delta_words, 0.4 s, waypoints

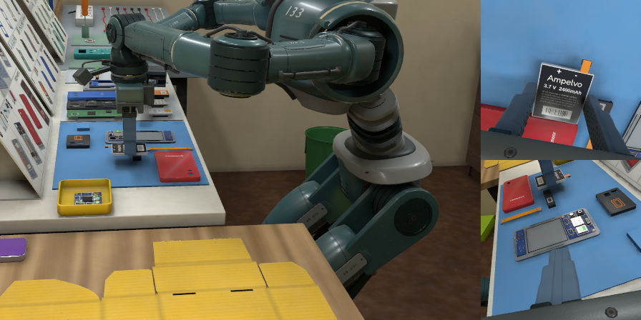R -202 434 1528, 3 46 -89, -100 0 -4, 0. L -186 447 1290, 1 100 0, -18 0 98, 53. Base. Camera 487, 2 34 94, 100 -5 0

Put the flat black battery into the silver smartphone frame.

R right 0 L right 10 up 1 away 101 ccw 1 close 4 B500500500
